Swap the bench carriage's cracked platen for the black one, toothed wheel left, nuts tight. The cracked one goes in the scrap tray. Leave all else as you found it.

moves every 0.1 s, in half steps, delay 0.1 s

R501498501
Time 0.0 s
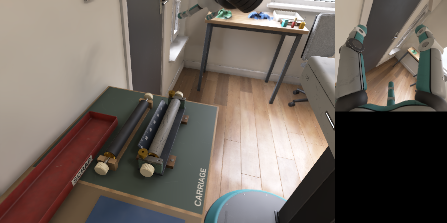C538 R527526441470515594590537522158t500410647i585472647m553573647r447573647l415472647e604438357

Ri502499499l498499499
Ri510497495l490497495
Ri519494490l481494490
Ri518494489l482494489
R503500500i517495487l483495487
hold
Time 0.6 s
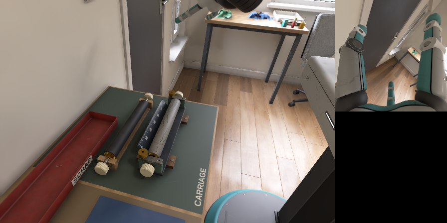C538 R527526442470515594590538522158t500410647i604466637m553573647r447573647l396466637e604438357

Ri509497492l491497492
hold
Ri504498496l496498496
R507506507492508517500t500501500m499499500r501499500
R517514514479522544500t500508502i499500501m496494502r504494502l501500501
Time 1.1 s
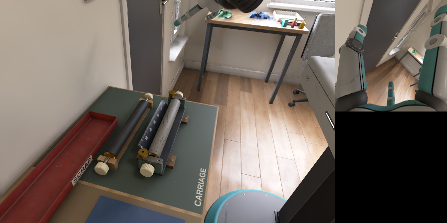C538 R528527442472516595589542519158t500410647i612463630m553572647r447572647l388463630e604438357

R523522517472532559500t500502500i501500499m499499500r501499500l499500499
R523524517472536565500t500502500m499499500r501499500
R523524514475536565500t500513503i498501502m493490503r507490503l502501502
R523526511476536567500t500500499i501500499m500500499r500500499l499500499
R521526507478538565500t500499498m500500498r500500498
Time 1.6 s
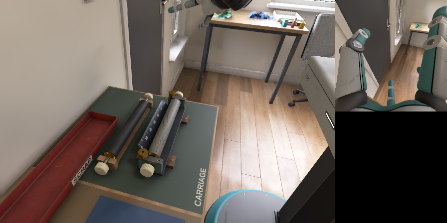C538 R533533446488527596554582484144t500421649i611464631m547565649r453565649l389464631e601438358

R520526506479540564500t500498498m501501498r499501498
R517526503482542564500t500503499m499498499r501498499
R516526501485544564500t500505501m498497501r502497501
R516528499486544562500t500517502i499500500m490487502r510487502l501500500
R514528497486546562500t500502500i502499498m499498500r501498500l498499498
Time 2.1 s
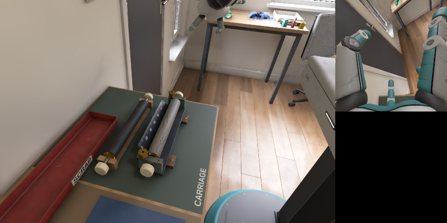C538 R538541446504541591487591460142t500422647i610464631m547564647r453564647l390464631e597439360

R514528494489548562500t500498499i503499497m499499499r501499499l497499497
R511526494490548561500t500496498m501502498r499502498
R508528491492550559500t500501499m499498499r501498499
R507528490493552558500t500506500m497496500r503496500
R506526489493554558500t500519501i500500499m490486501r510486501l500500499
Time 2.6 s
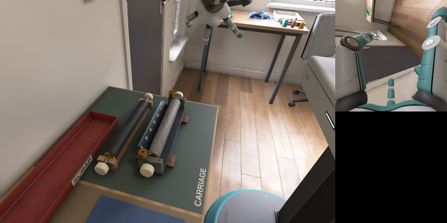C538 R541550444517556581421556478130t500427647i610464632m543559647r457559647l390464632e593441363

R504526487495554557500t500501500i503499497m499499500r501499500l497499497
R501526484496556555500t500498499m500500499r500500499
R500526483497558554500t500498499i503499497m498498499r502498499l497499497
R497524483499558552500t500512500i500500499m491488500r509488500l500500499
R496526482499560550500t500501500i503499497m500499500r500499500l497499497
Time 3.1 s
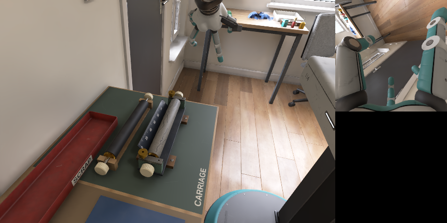C538 R541558439524570568404508526109t500436647i608465633m536550647r464550647l392465633e590442365

R494524480499562550500t500499500m502502500r498502500
R491522480500562548500t500499500m502503500r498503500
R489522480499562547500i503499498l497499498
R487522479499564544500t500500499i503499497l497499497
R487520479500566542500t500502500i503499497m498498500r502498500l497499497
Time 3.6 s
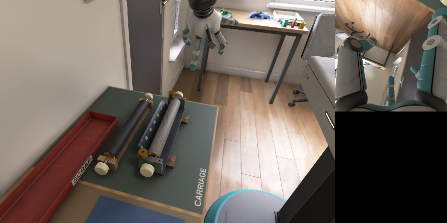C538 R538565433526581552440472575110t500437647i611464631m537551647r463551647l389464631e587444367

R484520479500568542500t500504500i502500498m498497500r502497500l498500498
R482518479500568540500t500517499i497501503m492488499r508488499l503501503
R479516479500568537500t500502500i501500500m499498500r501498500l499500499
R477516477499570535500t500501500m499499500r501499500
R476514479497570534500t500499500m499500500r501500500
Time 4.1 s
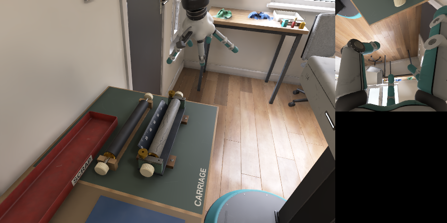C538 R532570427524590537502461592094t500445646i612464630m532544647r467544647l389464631e584445368

R474514477497572531500m499498500r501498500l497499497
R472512477497572531500t500501500m500499500r500499500l498499498
R470512479497572528500t500503500m499498500r502498500
R469512480496574527500t500504500m498497500r503497500
R467512482494574525500t500516497i499500501m491488498r509488498l501500500
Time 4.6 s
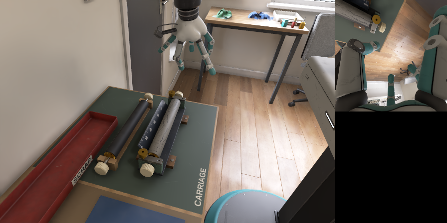C538 R523575420516597519575475562089t500448646i612464630m531543647r469543647l389464631e580447371

R466514480493574524500t500502500i501499499m498498500r501498500l498499498
R467516482493570521500t500501501m499498500r501498500
R469518486493564518500t500499501m500500501r500500501
R472518489493556516500t500513497i499500501m493491498r507490498l499500499
R476520490493550513500t500502500i500500499m498498500r501498500l499500499
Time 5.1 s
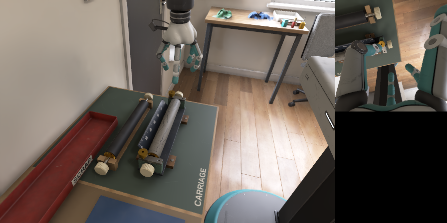C538 R514579415507600507599493510076t500455646i612463630m527537646r473537646l388463630e578449373

R480522492494540509500t500502501m498497500r502497500
R483524494496532507500t500501501i501500499m499498500r501498500
R487528496496526507500t500515496i500501500m492489497r508489497l501500500
R493530499496520504500t500501500i504499497m499499500r501499500l498499498
R497530497497512503500t500500501m499499501r501499501l497499497
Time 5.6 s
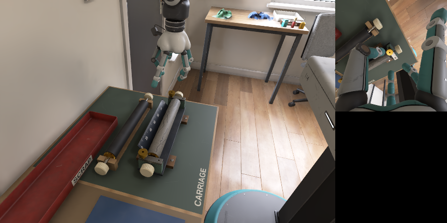C538 R509586413501600501597499477052t500467644i608465633m521528645r480528645l391464633e573453376

R499528499500506503500t500499501m500501501r500501501
R501522499t500513496i501500499m494491497r506491497l499500499
R501514499500500500500t500501501i502499498m499499501r501499501l497499498
Rt500504499i502499498m497496499r503496499l498499498
R503500500t500514494i499500500m492488495r509488495l501500501
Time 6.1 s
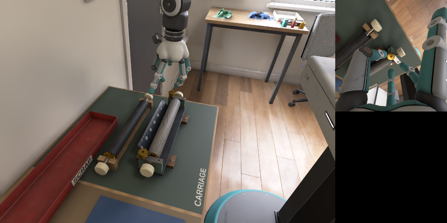C538 R508593413500600500596500473047t500469645i611464631m519526646r481526646l389464631e569456378

Rt500497501i502499498m501502501r499502501l498500498
Ri503499497
Ri504499496
Ri503499497l498499498
Rt500499501i503499497
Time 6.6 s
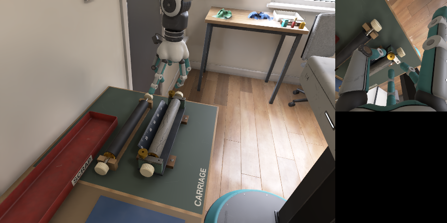C538 R508593413500600500596500473051t500467646i610464632m519527646r481527646l390465632e569456378

Rl496499496
Rl497499497
hold
hold
R503496500
hold
R503498500
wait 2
R504508499500502500500t500502500i501500499m499498500r501498500
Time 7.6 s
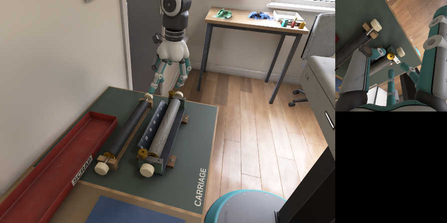C538 R508592413500600500596500473051t500466647i612464630m520528646r480527646l389464631e570456378

R507516496t500505498m498497499r502497499l499499499
R506520494500502500500t500515494i499500501m493489496r507489496l501500501
R504520496t500502500i502499498m499498500r501498500l498500498
R506524497500502500500t500500502m499498501r501499501
R506524497t500500501i501500499m499499500r501499500l499500499
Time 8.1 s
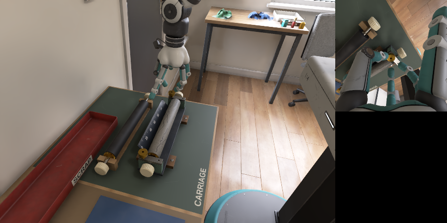C538 R509598412500600500596500471039t500473646i611464630m516522646r484522646l389464631e567458380

R504520499t500498501i501500499m501501501r499501501l498499498
R501518499t500499500m500501500r500501500
R503514500t500510496i500500499m495493497r505493497l499499499
R501506501t500500501i502499498m500500501r500500501l498499498
R501500501t500501500m499499500r501499500
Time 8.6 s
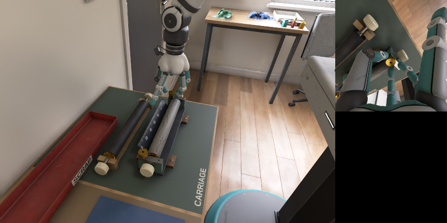C538 R510603412500600500596500471030t500478644i609465633m514519645r486519645l389464631e565460381

Rt500509496i501500499m495493496r505493496l501501501
Rt500500501i503499497m500499501r500499501l500500499
R501500499500502500500t500501502m499498502r501498502l499500499
Rt500494503m501501503r497505503
R503498500m498498501
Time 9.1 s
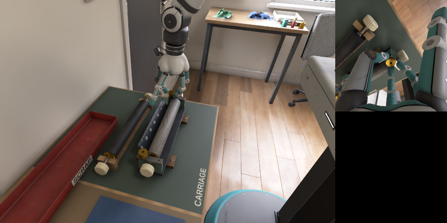C538 R510603411500600500595500470028t500478646i611464631m513517646r487518646l387463629e565460381

Rm497496500r498503500
Rt500502499m499499499r501498499
Rt500515493i500500499m493491494r508488494l504501503
Rt500526484i497501502m488483486r514480487l506502505
Rt500528480i495502504m485479482r516478483l506502505
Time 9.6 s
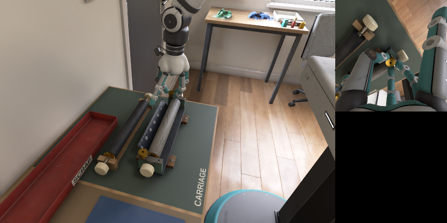C538 R510603412500600500595500470020t500481644i609465632m510514645r489515644l389464631e565460381

Rt500523484i495502504m486481484r513483487l506502505
Rt500518489i496501503m489486489r510487491l506502505
R501496499499498501500t500516490m490487490r510488492l506502504
R501496499499496501500l506502504
R501496499501494501500t500520488i501500500m488485488r511486490l507502504
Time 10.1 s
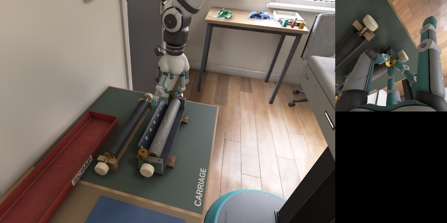C538 R510603412500600499596500471019t500482644i599468641m510513644r489514644l399467638e565460381

R501496499501484501500t500522485m486483486r513484487l507502504
R501496499500450500500t500520487m488485488r512486489l507502504
R501498499500414500500t500523484i499500501m485481485r514483487l506502503
R501498499500398500500t500525482i497501502m485481483r514482485l505502503
R503496500500396500500i498501501m484481483l504501502
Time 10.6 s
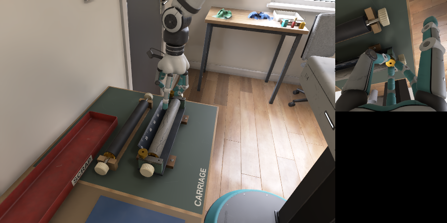C538 R510603412500600500599500517018t500483644i599468640m510513644r490514644l408470643e565460381

R503496500500394500500
R504496499500394500500i499500500
R504496499500394500500i497501501
R504498499500396500500t500524483i496501502
R504498499500396500500i495501502
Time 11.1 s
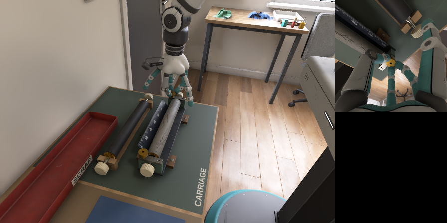C538 R509603412500600500531500595018t500483644i594470643m510513644r490514644l411471645e565460381

R506496500500394500500i495501502
R506496500500394500500
R506498500500396500500
R504498501499396499500
R504496501499394499500
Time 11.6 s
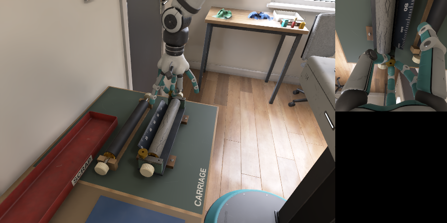C538 R509603411500600500438500579018t500483644i590471645m510512644r490514644l411471645e565460381

R504498501500394500500
R504498501500396500500
R506496503500396500500
R506498503500394500500
R503498503500394500500
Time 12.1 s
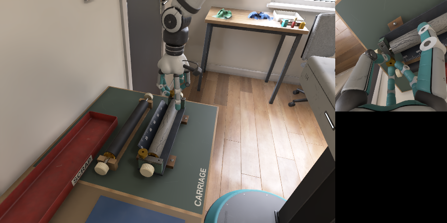C538 R509603411500600500400500491018t500483643i590471645m510513644r490515644l411471645e565460381

R503498503500394500500
R503498503500396500500
R503498503500396500500t501524483m482481483r514482485
R503498503501394501500
R503498503501394501500
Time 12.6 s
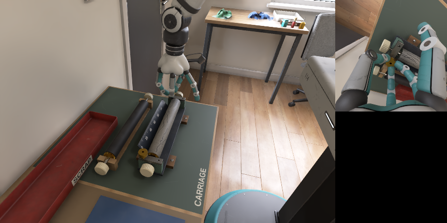C538 R510603411500600500444500417018t500483643i590471645m510513644r490515644l411471645e565460381

R501498504500394500500
R500498503500396500500
R501498501500396500500t501521486m485483485r514483487
R501498501501394501500t500510494m493492494r507492495
R501498501501394501500t500499500m500499500r501500500
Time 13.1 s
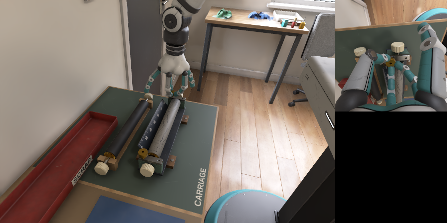C538 R510603412500600500538500408018t500483643i590471645m510513645r490515644l411471645e565460381

R501498501500422500500m500501500r500501500
R500498500500464500500
hold
hold
R503498500500508500500m499498499r501499499
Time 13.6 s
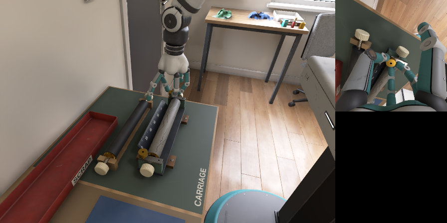C538 R510603412500600500575500434023t500481644i590471645m511516645r489516645l411471645e565460381

R503498500500546500500
R503500500500584500500r501498499
R503500500500602500500m499498499
R501498501500606500500t500502499
R501498501500608500500m498498499
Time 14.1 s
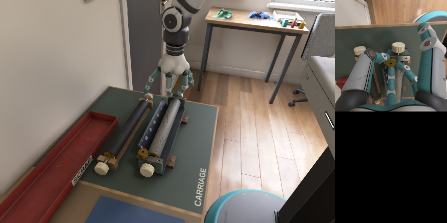C538 R510603412500600500513500401022t500481644i590471645m512514645r489517644l411471645e565460381

R500498500500606500500r500497499
R500498500500606500500
R501498501500606500500m496498498
R501498501500606500500t500502499r500497499
R501498501500606500500m495498498
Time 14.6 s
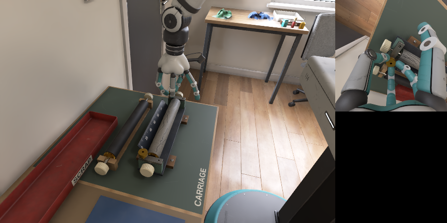C538 R510603411500600500424500436022t500482644i590471645m512514645r489516644l411471645e565460381

R501498501500606500500
R501498501500606500500m495498497r501497498
R501498501500606500500m494498497
R503498503500606500500
R503498503500606500500
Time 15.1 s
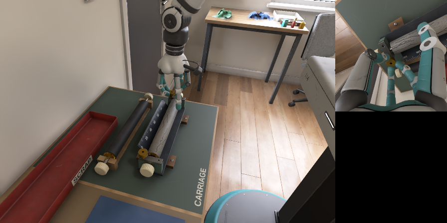C538 R509603411500600500404500529021t500482644i590471645m512514645r488515644l411471645e565460381

R503498503500606500500m494498498
R504498501500606500500t500502498r501497499
R503498500500606500500
R503498500500606500500m496496497
R503498500500606500500t500503498r501498499
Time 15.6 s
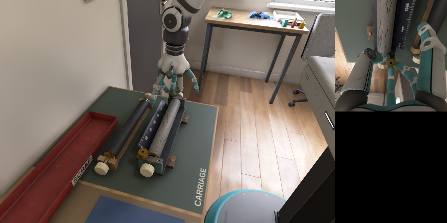C538 R509603412500600500463500593021t500481643i590471645m509515645r489515644l411471645e565460381

R503498500500606500500t500504498
R503498500500608500500
R503498500500608500500r502499500
R503498500500606500500t500505498m497496498
R503498500500606500500
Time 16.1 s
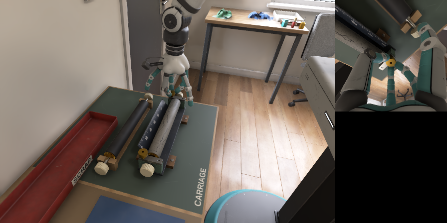C538 R510603412500600500566500575021t500481643i590471645m510515644r489515644l411471645e565460381

R503498500500606500500t500506498
R503498500500606500500t500498501i513496493m500499500r498503502l487496493
R503498500500606500500t500499501i522493486r500500501l478493486
R501498501500606500500t500503499i514496491m498496498r502497498l486496491
R501498501500578500500t500507497i499501500m495495497r504494497l501500500
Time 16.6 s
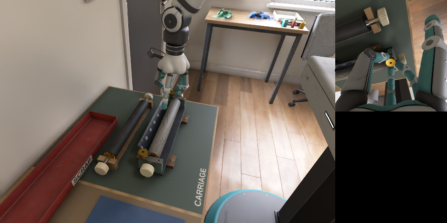C538 R510603412500600500600500495023t500479645i605466636m511514645r489516645l395466636e565460381

R501498499500534500500t500506497m495496497r503495497l506502504
R501498499501504501500t500506497i494502504m495496497r503494497l506502504
R501498499501492501500t500503499i493502504m497498499r501497499l506502504
R501498499500464500500i494502504l507502504
R500498500500426500500i494502504l507502504
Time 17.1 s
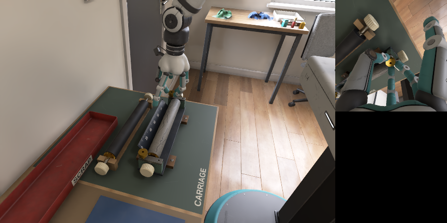C538 R510603412500600500597500476021t500481644i598468640m510514645r489515645l402468640e565460381

R500498500500402500500t500504498i495502503m496496498r502497499l507502504
R503498500500396500500t500505497i494502503m496495497r503496498l505502503
R503500500500394500500t500507496m495494496r505495497
R501500499500394500500
R503498497500394500500
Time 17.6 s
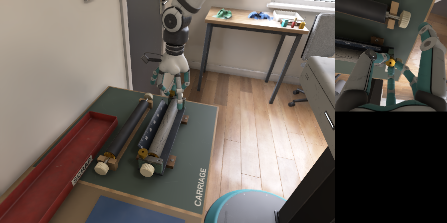C538 R509603412500600500578500563020t500481644i590471645m509514645r489514645l410471645e565460381

R504498499500394500500l501500500
R504498499500396500500
R504498499500396500500
R504498499500394500500
R506498500499394499500
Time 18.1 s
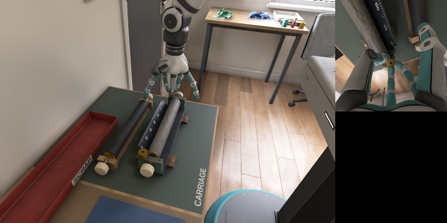C538 R509603412500600500491499600020t500481644i590471645m510514645r490515645l411471645e565460380

R504498501499396499500
R504500501500396500500
R504500501500394500500r502495498
R504498501500394500500
R504498501500394500500
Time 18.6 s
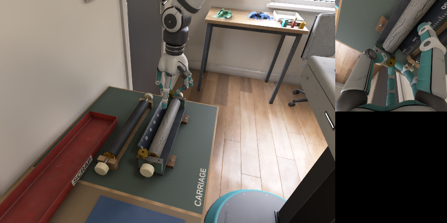C538 R509603411500600500407500538020t500482644i590471645m510515645r490515645l411471645e565460381

R504498501500394500500
R504500501500396500500
R503500503500396500500
R503498503500394500500
R503498503500394500500
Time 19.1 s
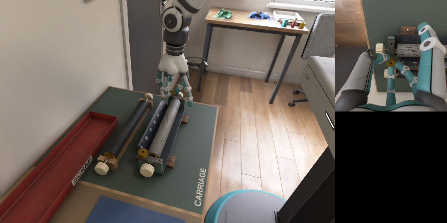C538 R510603411500600500412500452020t500482644i590471645m509515645r489515646l411471645e565460381

R503500503501396501500t500506497m495493496r505496497
R503500503501396501500
R503498503500394500500
R501498504500394500500
R500500503501394501500
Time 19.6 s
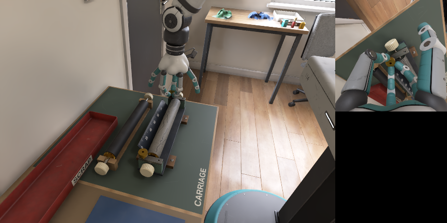C538 R510603411500600499492499400020t500482644i590471645m509515645r489515646l411471645e565460381

R501500501501394501500t500504499m497496498r503497499
R501498501501394501500t500501500m499499500r500499500
R501498501500408500500t500499500m500501500r499500500
R500500500500448500500r500501499
Rt500499499m501500499
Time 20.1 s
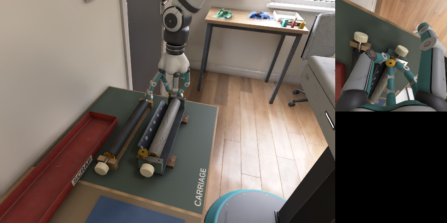C538 R510603412500600500573500432023t500480645i590471645m509516646r488516646l411471645e565460381

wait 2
R503498500500500500500t500498500m501501500r499502500
Rt500497500m502503500r498503500
Rt500498500m502502500
Rt500498501i510496494m503504501r498503501l489497494
R501494501t500497502i513496492m503503501r498503501l487496492
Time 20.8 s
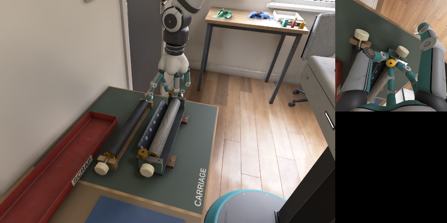C538 R510603412500600500575500434029t500477644i590471645m512518645r486519645l411471645e565460381

R501480501t500497502i513496492m503503501l487496492
R503468500i510497493l489496492
R503466500t500498501i508497494l491497494
R503474500i507498495l493498495
R500484500i505498496l494498495
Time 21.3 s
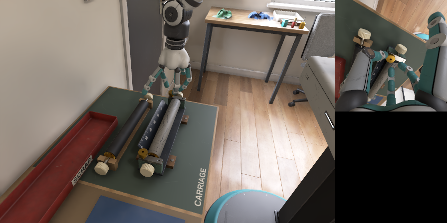C538 R510598412500600500575500433036t500474646i606466634m515522646r485521646l393465634e568457379

R501492499i504498497
R503494500
hold
hold
hold
